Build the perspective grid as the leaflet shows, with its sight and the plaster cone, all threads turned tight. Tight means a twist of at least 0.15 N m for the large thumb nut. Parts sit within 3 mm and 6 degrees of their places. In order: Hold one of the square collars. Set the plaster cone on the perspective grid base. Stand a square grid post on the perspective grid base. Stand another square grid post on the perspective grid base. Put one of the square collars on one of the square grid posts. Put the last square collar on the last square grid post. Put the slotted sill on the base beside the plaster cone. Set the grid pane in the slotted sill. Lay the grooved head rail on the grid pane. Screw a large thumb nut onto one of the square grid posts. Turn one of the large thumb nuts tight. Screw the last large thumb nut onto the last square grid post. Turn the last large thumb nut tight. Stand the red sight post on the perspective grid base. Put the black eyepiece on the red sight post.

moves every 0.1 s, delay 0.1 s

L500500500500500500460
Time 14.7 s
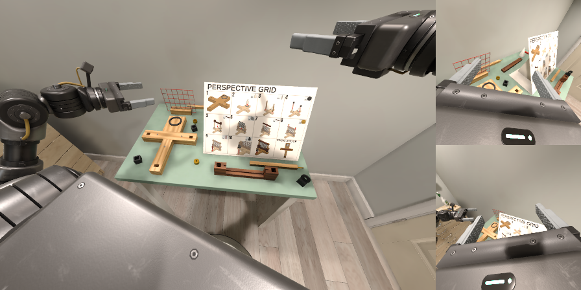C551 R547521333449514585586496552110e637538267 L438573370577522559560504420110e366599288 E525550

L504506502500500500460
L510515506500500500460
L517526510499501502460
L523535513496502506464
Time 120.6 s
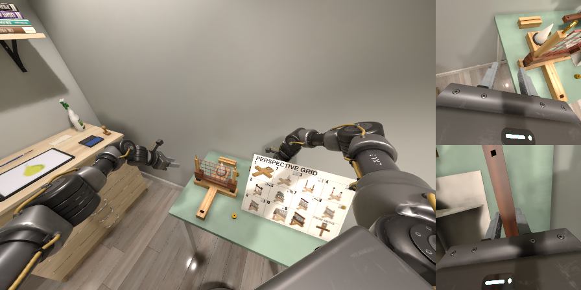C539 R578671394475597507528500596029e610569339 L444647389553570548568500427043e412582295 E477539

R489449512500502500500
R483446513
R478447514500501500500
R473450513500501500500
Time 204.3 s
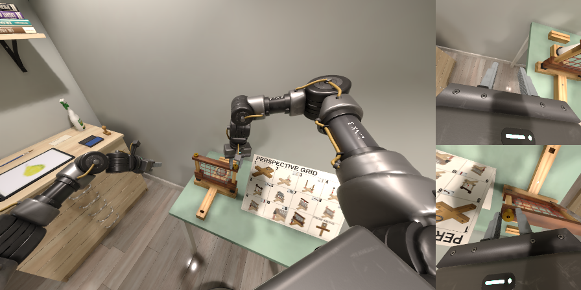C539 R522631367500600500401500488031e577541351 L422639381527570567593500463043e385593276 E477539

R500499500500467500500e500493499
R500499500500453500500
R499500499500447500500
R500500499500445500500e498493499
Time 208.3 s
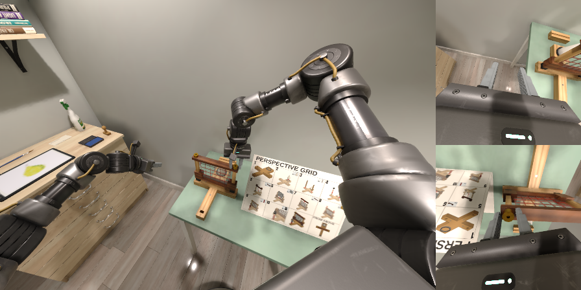C539 R522631367500600500400500508031e569525348 L422640381527570567593500463043e385593276 E477539

hold
hold
R500500500500505500500
R500500500500513500500e508512503
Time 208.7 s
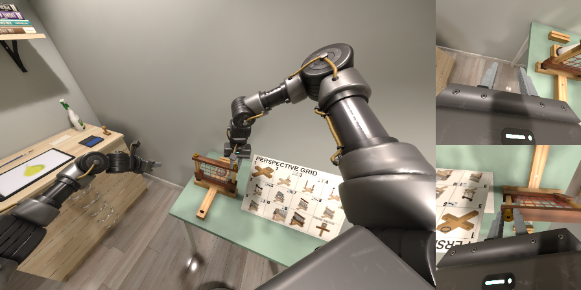C539 R522631367500600500400500509021e569525348 L422640381527570567593500463043e385593276 E477539

R500500500500527500500e513521505
R500500500500542500500
R500500500500552500500
R500500500500555500500
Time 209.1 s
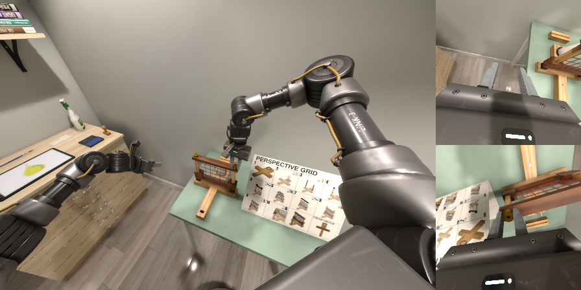C539 R522631367500600500415500552021e572530349 L422639381527570567593500463043e385593276 E477539

R500500499500554500500
R500500499500554500500
R500500500500554500500
R500500500500555501500e503506501
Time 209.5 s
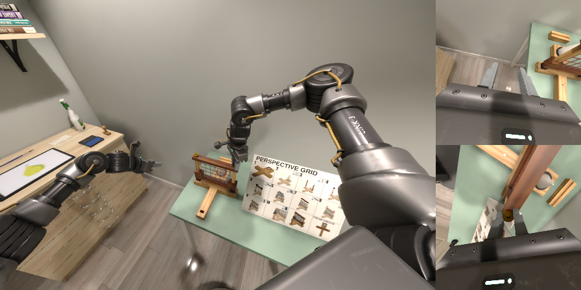C539 R522631367500600500476500597021e574534350 L422639381527570567593500463043e385593276 E477539

R500500500500555501500
R500500499500554500500e503502500
R500500499500555500500
R500500499500555501500
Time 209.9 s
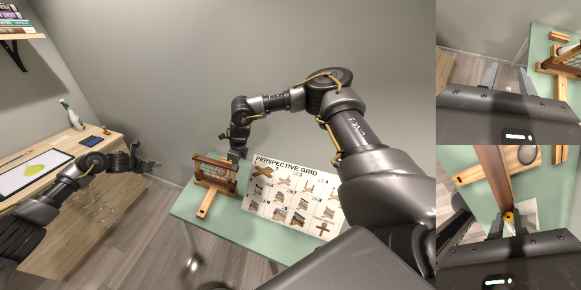C539 R522631367500600500552500586021e575536351 L422639381527570567593500463043e385593276 E477539

R500500500500555501500e503506501
R500500500499554501500
R499500500500555501500
R499500499500555501500e501502500
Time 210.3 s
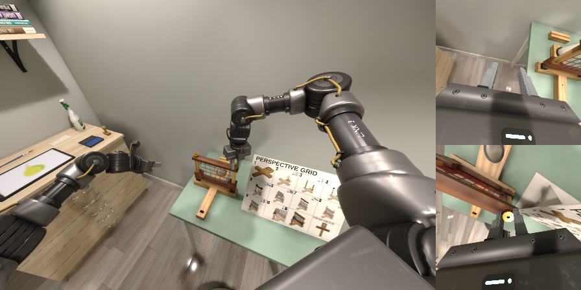C539 R522631367500600500597500523021e576539351 L422639381527570567593500463043e385593276 E477539

R499499500500555501500e500496499
R499499500500554501500
R499499500500555501500
R500499500500555501500e502501500
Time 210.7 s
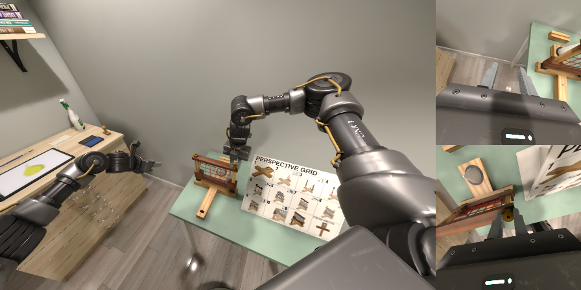C539 R522631367500600500585500448021e576539351 L422639381527570567593500463043e385593276 E477539

R500500500500555501500e501496499
R500500500500555501500e500494499
R499499499500555501500
R499499500500555501500
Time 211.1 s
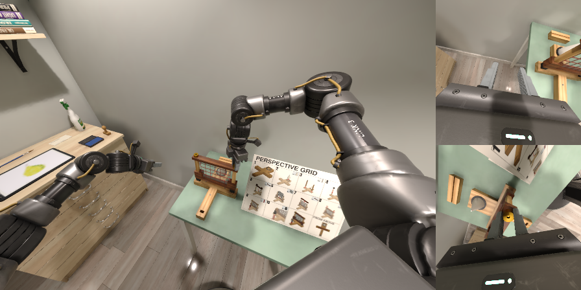C539 R522631367500600500523500403021e576539351 L422639381527570567593500463043e385593276 E477539

R500499500500555501500e501499499
R500500500500555501500e499495499
R499499499500555500500
R499499500500555500500
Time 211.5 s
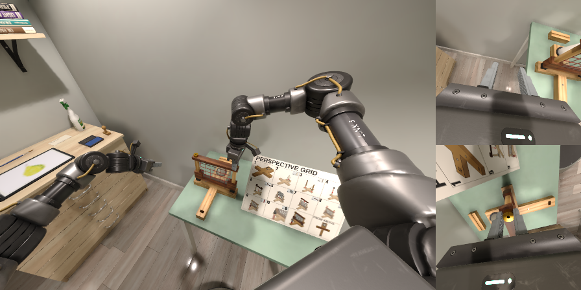C539 R522631367500600500447500415021e576539351 L422639381527570567593500463043e385593276 E477539

R500499500500554500500e503507501
R500500500500555501500
R500500500500541501500
R500500500500521500500
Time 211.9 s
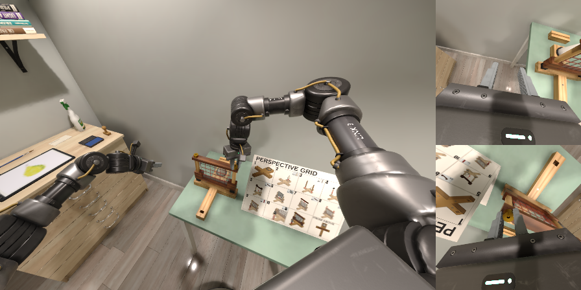C539 R522632367500600500403500475021e577542351 L422640381527570567593500463043e385593276 E477539

hold
hold
R500500499500501500517
hold
hold
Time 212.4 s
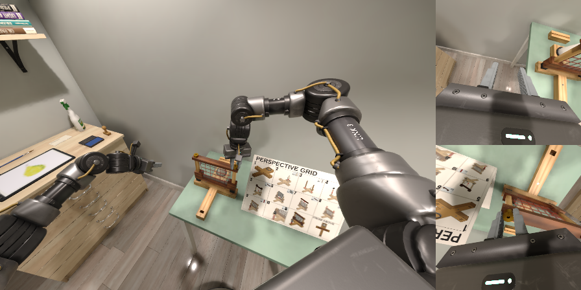C539 R522632367500600500401500484021e577543352 L422640381527570567593500463043e385593276 E477539

hold
hold
hold
R500486500e499482497
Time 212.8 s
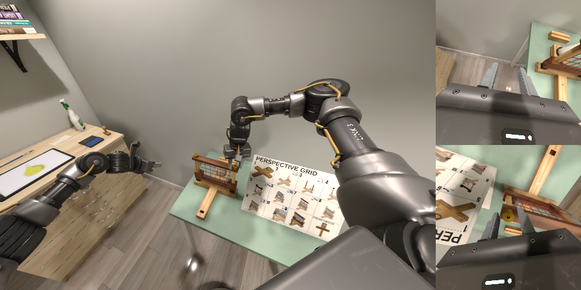C539 R522632367500600500401500485038e577543352 L422640381527570567593500463043e385593276 E477539

R502473500500501500500e502471494
R513466501500504500500e513469490
R527469501499507500508e523472487
R541475503499507500500e536478484
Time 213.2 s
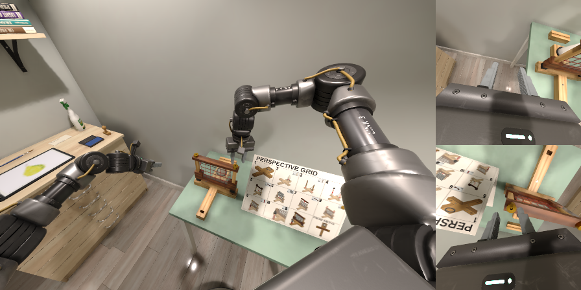C539 R526621368500600500401500488038e579534349 L422639381527570567593500463043e386593276 E477539

R552483505500507500500e543490483
R558490505500506500500e546499482
R558493505499505500500
R558497504499504499500
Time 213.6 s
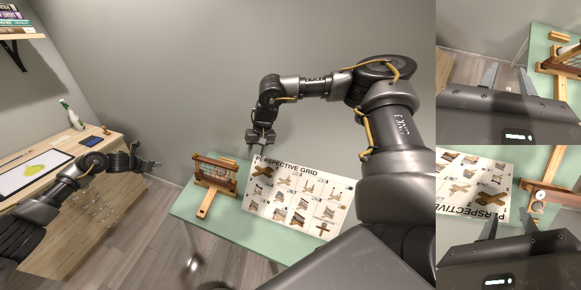C539 R546614369499600500400499498046e596528342 L422639381527570567593500463043e385593276 E477539

R557500504500503499500
R557503505500503499500
R558505505500503500500e533510479
R557508504500503500500
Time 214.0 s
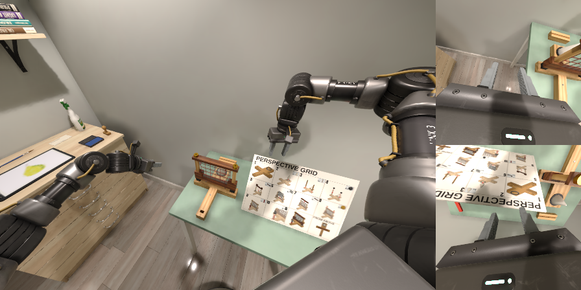C539 R571614372500600499400500503046e613532334 L422639381527570567593500463043e385593276 E477539

R556510504500503499500
R555513504500504499500
R555516505500504499500
R554519505500503499500
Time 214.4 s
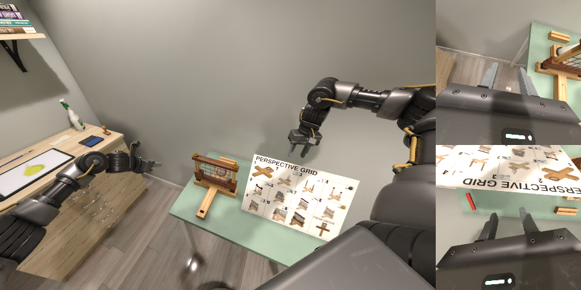C539 R594619374499600499400499508046e625538326 L422639381527570567593500463043e385593276 E477539

R553522505500503499500e512512490
R551525504500503499500
R550527504500503500500
R548531504500503500500
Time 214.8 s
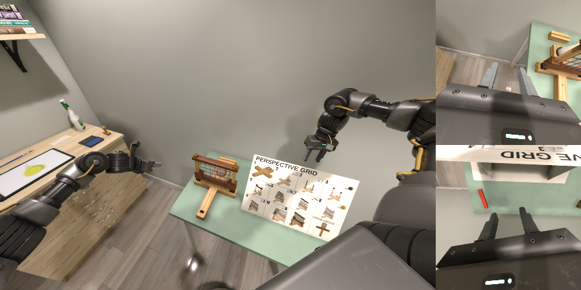C539 R616629376499600498401500512046e631544321 L422639381527570567593500463043e385593276 E477539

R546535505501503499500e502520501
R543539505501502499500e499522504
R539542504e494524508
R534545504e490526512
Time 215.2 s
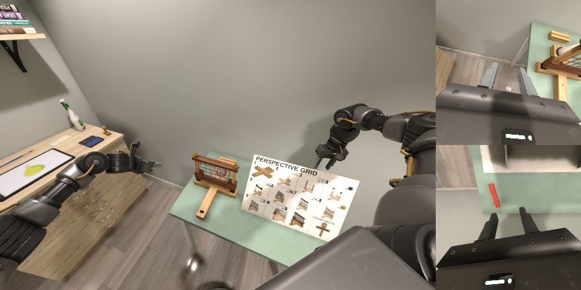C539 R635644377499600498401500515046e632552321 L422639381527570567593500463043e385593276 E477539

R529547504e486530515
R522548503e484532515
R515546502
R508536501
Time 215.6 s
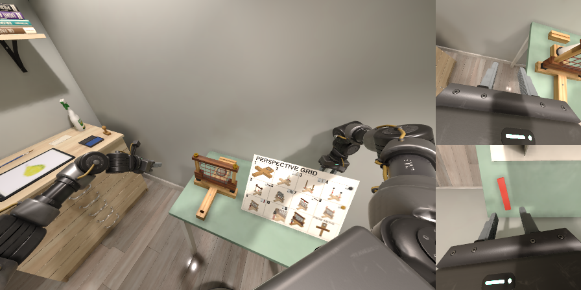C539 R647663378500600498401500515046e626564327 L422639381527570567593500463043e385593276 E477539

R503526500
R500513500
hold
hold
